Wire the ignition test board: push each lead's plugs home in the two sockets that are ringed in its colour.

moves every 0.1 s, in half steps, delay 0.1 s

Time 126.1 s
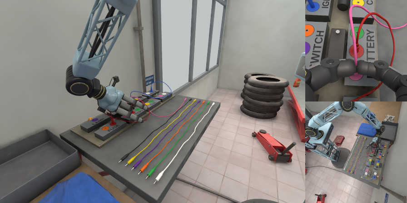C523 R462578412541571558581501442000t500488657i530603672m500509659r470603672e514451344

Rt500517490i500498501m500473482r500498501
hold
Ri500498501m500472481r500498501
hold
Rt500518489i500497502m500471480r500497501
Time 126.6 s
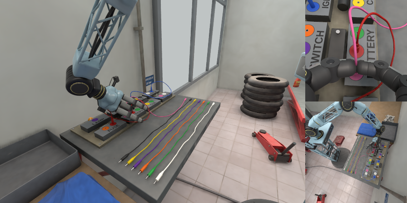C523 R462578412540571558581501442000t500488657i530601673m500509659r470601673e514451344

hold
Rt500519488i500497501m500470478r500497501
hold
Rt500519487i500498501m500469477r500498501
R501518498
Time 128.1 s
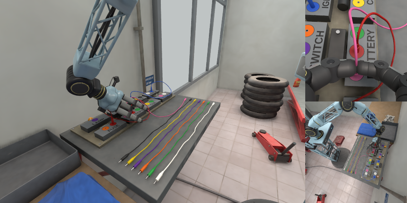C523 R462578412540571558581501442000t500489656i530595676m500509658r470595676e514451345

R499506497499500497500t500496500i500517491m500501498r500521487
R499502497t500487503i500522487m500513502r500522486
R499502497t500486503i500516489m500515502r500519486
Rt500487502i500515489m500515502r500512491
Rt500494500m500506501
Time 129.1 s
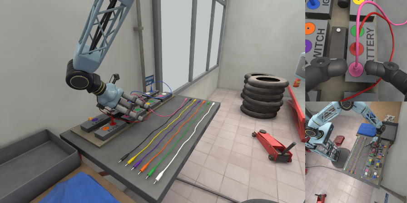C523 R462575411537576553581500442024t500475657i530625657m500522660r470625657e516447347

R494452490464500523500
R500450496463500525500
R518444513464500523500e568410571
R538438526464500523500e579408575
R559444545467500518500e587416586
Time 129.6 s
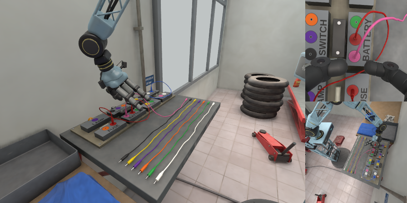C523 R463563410520594528582500442023t500475658i530625657m500522660r470625657e530424361

R580456561472498514500e590430592
R594474574476498510500e585448589
R601490578481498505500e575462579
R603502579486496501500e564476570
R602512576489496499500e558486565
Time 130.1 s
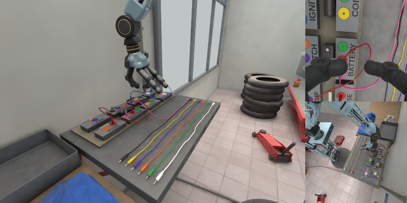C523 R484555426509599508583497444023t500475658i530625657m500522660r470625657e551408382

R595514572494496499500e552492559
R585512564494498499500e554496563
R576510557495498497500e558500572
R572510555495498497500e566504579
R571510554494496499500e570508579
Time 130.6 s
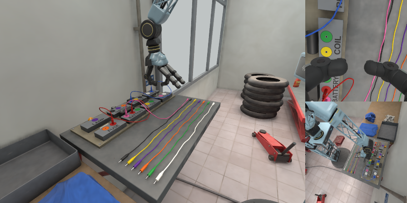C523 R506558443511599503585493447023t500475658i530625657m500522660r470625657e565405398

R572512555e576512577
R571512554496498500500e579516575
R571510554496498500500e582520574
R571514557494496499500e585526573
R575524558494496499500e587536577
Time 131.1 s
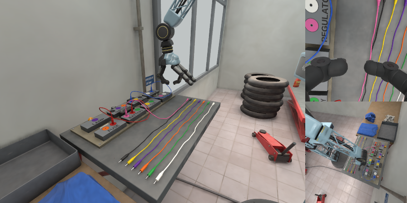C523 R525561457511599499586490450023t500475658i530625657m500522660r470625657e585408417

R575538558494498499500e588548580
R568554550496498500500e577558576
R557566541496498500500e559564566
R541574530e537564553
R531572522497500501500e522558542
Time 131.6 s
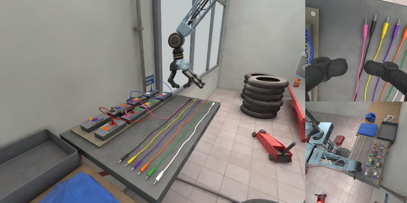C523 R542573470512599494587487453023t500475658i530625657m500522660r470625657e605421436

R522562515e510546531
R515546511500498500500e506534522
R507524504500498500500e500520512
hold
hold
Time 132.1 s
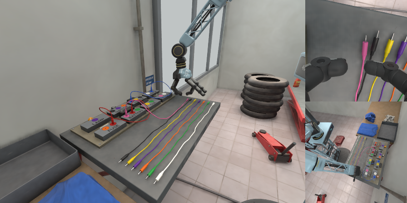C523 R546585473512599493587486454023t500475658i530625657m500522660r470625657e608432444

R501500498
R503504499
R508516498e513514510
R515528494500498500500e526528519
R517534494500496500500e534538526
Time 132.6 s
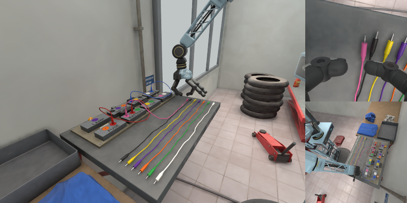C523 R547587472512599493588486454023t500475658i530625657m500522660r470625657e609433445

R509532496e530538524
R500524500e513532517
R494516503
R494506503
R497502501
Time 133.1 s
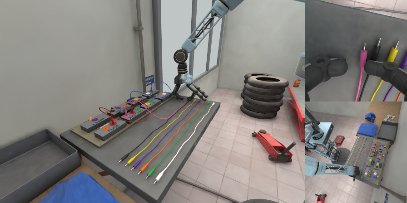C523 R548594472512599494588486455023t500475658i530625657m500522660r470625657e614441450

hold
hold
hold
R500500500t500503500m500497500
R500502500t500504500m500495500
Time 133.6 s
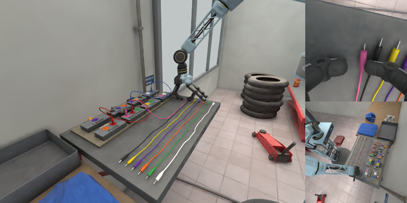C523 R548594472512599494588486455023t500475658i530625657m500522660r470625657e614441450

Rt500504500
Rt500504500m500495500
Rt500503500m500501500
Rt500503500
Rt500503500m500502500
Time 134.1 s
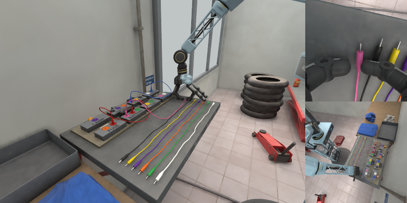C523 R548594472512599494588486455014t500480658i530625657m500517660r470625657e614441450

Rt500504500
Rt500504500
Rt500504500
Rt500504500
hold
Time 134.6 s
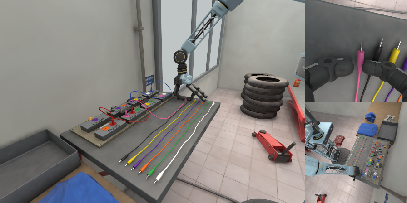C523 R548594472512599494588486455010t500485658i530625657m500519660r470625657e614442450

Rt500503500
Rt500503500
Rt500503500
Rt500499500
Rt500500499i500498501m500496499r500498502
Rt500501500i500500499m500498500r500499500
Rt500503500i500501499m500495500r500500499
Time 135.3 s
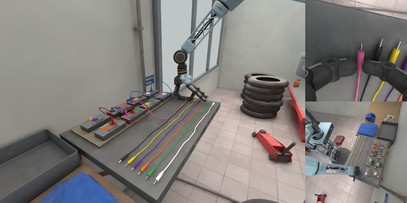C523 R548594472512599494588486455007t500488658i530624658m500518660r470625657e614442450

Rt500499500i500502499m500499500r500501499
Rt500500499i500498502m500497499r500498502
Rt500501498i500493506m500496497r500496504
Rt500502499i500493506m500496498r500493506
Rt500503499i500492506m500495498r500492506
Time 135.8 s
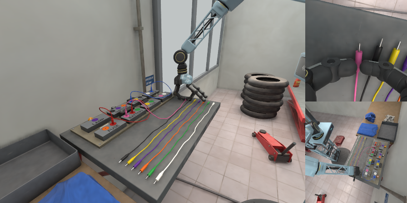C523 R548594472512599494588486455003t500489657i530622659m500515659r470622659e614442450

Rt500504498i500492506r500492506
Ri500492506m500494498r500492506
Ri500492505m500494497r500492505
Ri500492505r500492505
Ri500492505r500492505
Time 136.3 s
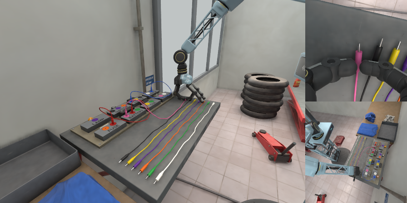C523 R548594472512599494588486455003t500489658i530611668m500515660r470611667e614442450

Rt500504497i500492505r500492505
Ri500492505r500492505
Ri500493503r500492504
hold
hold
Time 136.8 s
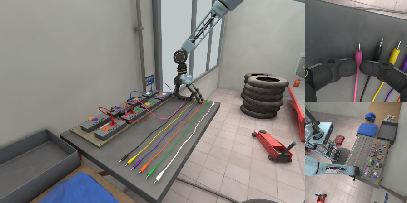C523 R548594472512599494588486455003t500489658i530599675m500515659r470599674e614442450

Ri500497501r500497501
hold
hold
hold
hold
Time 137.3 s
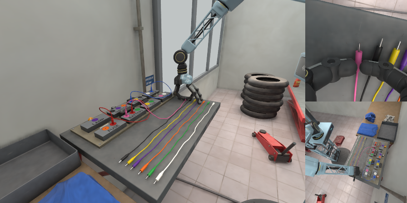C523 R548594472512599494588486455003t500489658i530595676m500515659r470595676e614442450

hold
R500484500500508500500t500506497i500501500m500492496r500502499
R500464500500518500500t500509494i500503499m500486492r500503499
R493436501499524502500t500511493i500502499m500483490r500502499
R485416498497526501500i500499500
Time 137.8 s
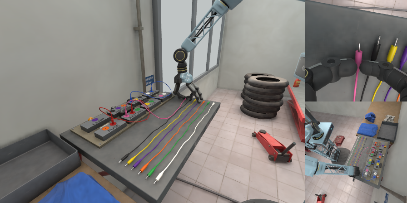C523 R548591472512599493585486450003t500489658i530596676m500515659r470596676e614439449

R472398500495518504500m500482490r500498501
R459392500494510506500
R450390499491504508500t500512492i500499501
R441394499486504513500e530486496
R431408500481504521500e555530524
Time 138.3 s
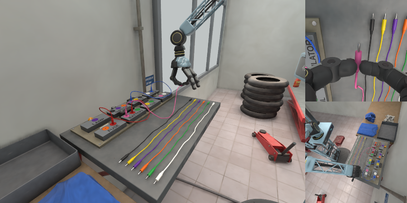C523 R540566472506599488578487439002t500489658i530595676m500515659r470595676e618427443

R422426500474506529500e572576548
R418452502469510535500e565602555
R416472503464512539500
R415488500464512544500
R420500499465512545500
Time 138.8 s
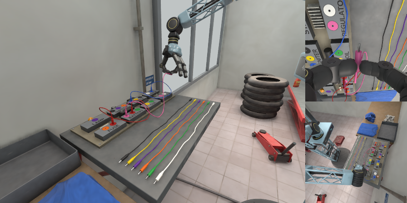C523 R520549471481592467577493436002t500489658i530595676m500515659r470595676e631442452

R438522500471512539500e537628537
R453542501476510530500e535640531
R463556500482508524500e527642525
R475570500487506518500e523632516
R488578498491506511500e516616509
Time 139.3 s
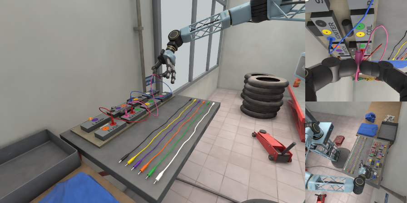C523 R504554471454573450572499431002t500489658i530595676m500515659r470595676e638473460

R495580497495504509500
R498578499497502505500e507592499
R500562500498502503500e512580495
R500546500e507562495
R501522498
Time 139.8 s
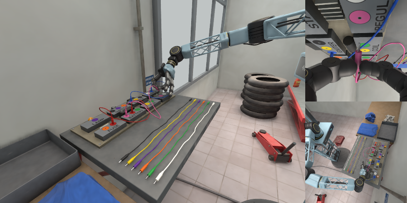C523 R502573471447567448570500429002t500489658i530595676m500515659r470595676e641499461

R501508498
hold
hold
hold
hold
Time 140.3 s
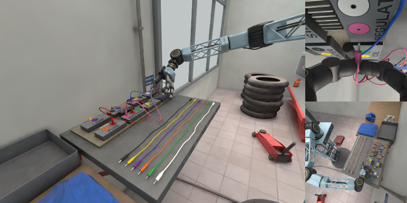C523 R503576471447567448570500429002t500489658i530595676m500515659r470595676e641502460

R504510505m500483491e504518498
R508520509e504528498
R507524508e502532497
R502516505e499522497
R499510502
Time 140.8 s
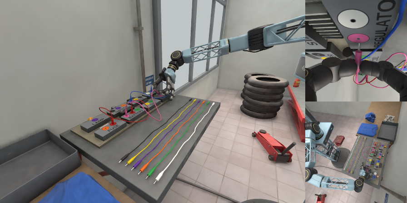C523 R504580472447567448570500429002t500489658i530595676m500515660r470595676e642507460

R502506501
R503504502
R503502502
R503500502
R505500503
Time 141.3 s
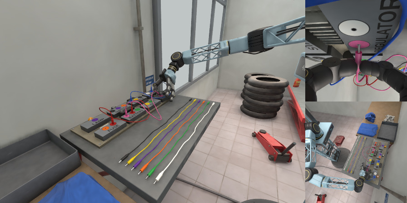C523 R504581473447567448570500429002t500490658i530595676m500515660r470595676e642508460

R506498506501500498500
R509498508
R511496509504500498500
R513496510
R514496512502500497500
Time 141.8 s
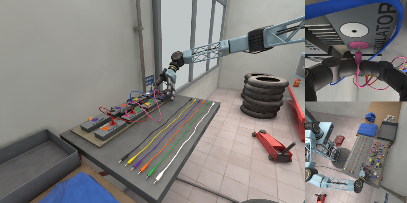C523 R505581474448568449570500429002t500489658i530595676m500515660r470595676e643507460

R512498511502500497500
R512500511
R511502509502500497500
R506502506
hold
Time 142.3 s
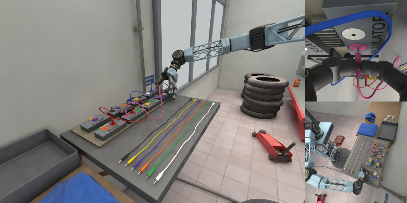C523 R509580477449570450570500429002t500490658i530595676m500515660r470595676e644505460

hold
hold
hold
R500502500t500517487i500502499m500474483r500501499
R500504500t500520484i500501499m500469477
R500508500t500521484m500468477e501514498
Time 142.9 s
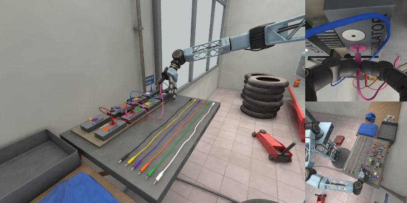C523 R509580477450571450570500429002t500490658i530595676m500515660r470595676e643504460

R500512500i500499500r500500501
R500516500r500499501
R498518499m500467476
R499522497e499520497
R498526499e500526496
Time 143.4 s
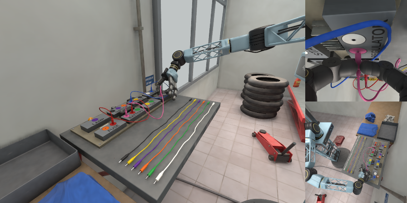C523 R509581477450570450570500429002t500490658i530595676m500515660r470595676e643507460

R499524497500500500500e502520497
hold
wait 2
R499510497
R499512497
R499514497
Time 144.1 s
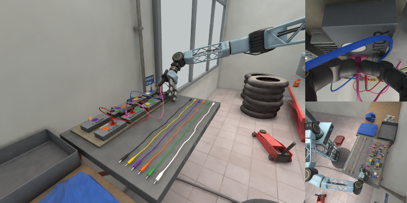C523 R509584477449570450570500429002t500490658i530595676m500515660r470595676e643510459

R498518495
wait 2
R498514495t500511493m500481490
R500510496t500500501m500499500
R499506497t500499500m500500501
R499502497m500501500
Rt500499499m500502500
R499496497t500498500i500502499m500502500r500502499
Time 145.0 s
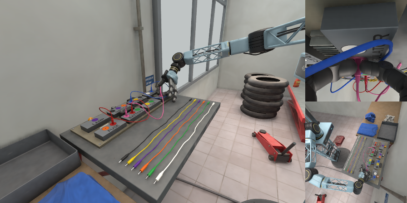C523 R509585477450570450570500429003t500489658i530595676m500515661r470595676e643510459

Rt500493500i500504498m500505500r500504498
R500498500t500486500i500516491m500508500r500516491
R502490501506504494500t500486499i500520489r500517491e506482501
R505480503511508488500t500492500i500517490m500504500r500516490
R508468507520512481500t500497500i500512491m500500499r500515489
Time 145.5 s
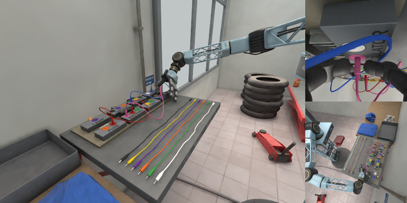C523 R509584477450572451570500428021t500478658i530607669m500522661r470607670e644508460

R509462508524516474500i500510492r500512491
R509456508524518470500i500509493r500509492
R511454504524516470500i500505496m500499500r500505496e473376499
R524442502523512467500i500502498e482404495
R540428498522508464500i500501499e492414491
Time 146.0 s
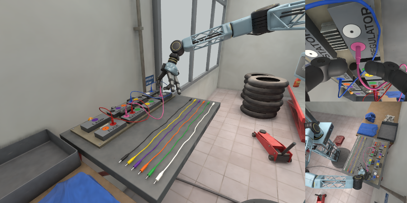C523 R511575479462589473559500419024t500475658i530624658m500523660r470623658e642482461

R562418492521500466500e502402485
R580422481519490467500e510394478
R599450476513476468500e521418480
R610486473507468472500e530446483
R611526475502464476500e533478491
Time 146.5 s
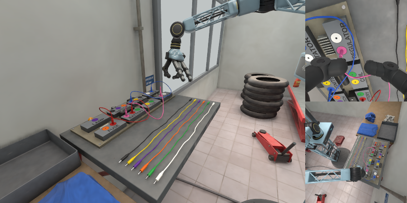C523 R529557476489599489562498422023t500475658i530625656m500522660r470625657e644458457

R601552477500466479500e530500496
R578572480500472484500e519520504
R556582486501480487500e505530507
R537584491500488491500e497536510
R525580493501492494500e494538510
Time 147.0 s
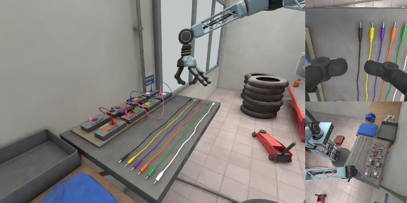C523 R552570471508599491579489440023t500475658i530625656m500522660r470625657e651458456

R516566495e495534509
R511548497501498498500e492526507
R505526498e494514503
Re497504501
hold
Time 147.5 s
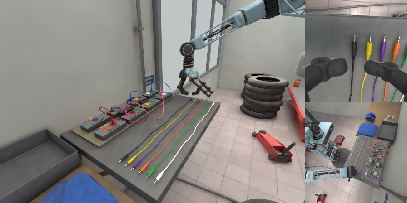C523 R556585470511599492581486443023t500475658i530625656m500522660r470625657e650465458

hold
R502512501t500502500m500498500
R503526499t500505500m500495500
R503536499
R503534499t500504500m500495500e497524505
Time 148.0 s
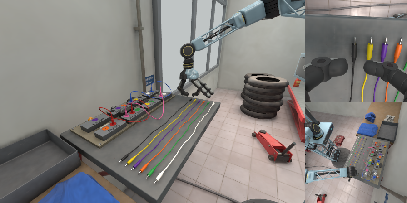C523 R556588470511599492581486443020t500477658i530625656m500520660r470625657e650467458

R502526501t500504500m500495500e495520504
R502520501m500495500e494514503
Rt500504500m500495500e495506502
R499504497t500504500m500495500
Rt500504500m500495500
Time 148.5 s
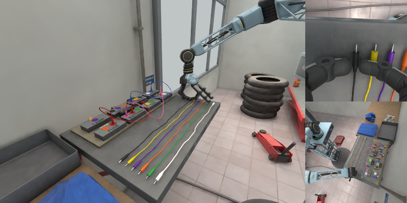C523 R557594471511599492581486443008t500482658i530625656m500513660r470625657e649470459

Rt500504499m500495500
Rt500502499m500499500
Ri500499501m500497498
Rt500503498i500494505m500494496r500496503
Rt500504497i500493506m500492495r500492507
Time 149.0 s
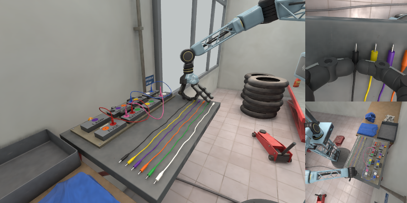C523 R557594470511599492581486443002t500485658i530625657m500510661r470625657e649470459

R500496500t500505496i500493506m500490494r500492507
R500478500t500509494i500492506m500485490r500492506
R497456498500502500500t500511493i500492506m500482488r500492506e507476495
R489428496500510500500t500512493i500492506m500481488r500493505e507464492
R478406494499518502500i500492505r500492505e501450489
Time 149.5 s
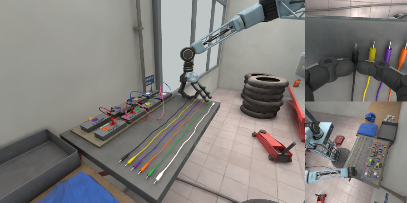C523 R556590470511599492581487442002t500485658i530614665m500510660r470613666e650468458

R460392489496530502500i500492505r500493504e493442487
R447390484498540503500i500492505r500494503e486444488
R437400478497548505500i500492505m500481487r500494503
R430412477496552507500i500493504r500493503
R427436475496556507500r500493503
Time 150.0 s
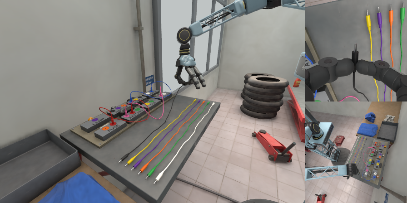C523 R546564467505599489561488422002t500485658i530603673m500510660r470604672e648454455

R424458476498556508500r500494503e467474493
R425480474500556509500e465484496
R427490475500556509500e464482495
R426492472501558507500i500498500r500498501e456474493
R424494471502558508500e451470489
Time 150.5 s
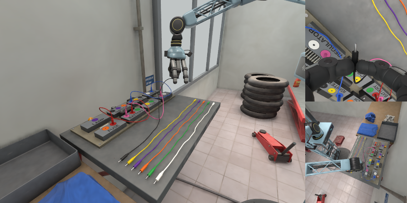C523 R526554461492599488517490402002t500485658i530598675m500510660r470596676e639446453

R424494471504556509500e446466486
R426494472504556509500i500498501e442462481
R426492472505556507500e433456476
R426492472505558507500e426456472
R426492472507556508500
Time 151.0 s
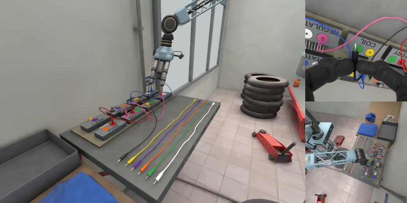C523 R507553454483598498467492406002t500485658i530595676m500510660r470595676e624437449

R431494472510554510500
R434494474512550511500
R437494473514548512500e417452448
R437496473515548511500e411460445
R436496475516548509500e401466439
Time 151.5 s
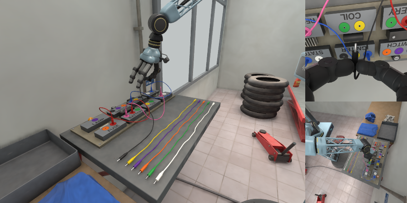C523 R489551448477596516428495431002t500485658i530595676m500510660r470595676e603424438

R432496473518550508500e400484446
R432494473519550506500e398502449
R431496475520552505500e393512446
R430496477521552503500e388520441
R430496474521550500500
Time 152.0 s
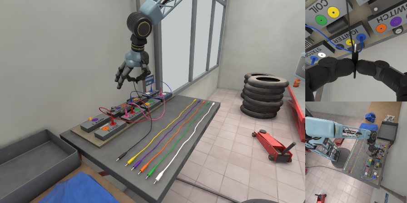C523 R472550442484591539405497468002t500485658i530595676m500510660r470595676e577421424

R429496476522550498500
R428496477522552498500
R429500476523552497500e383572431
R432506478522550494500
R442528481520548493500
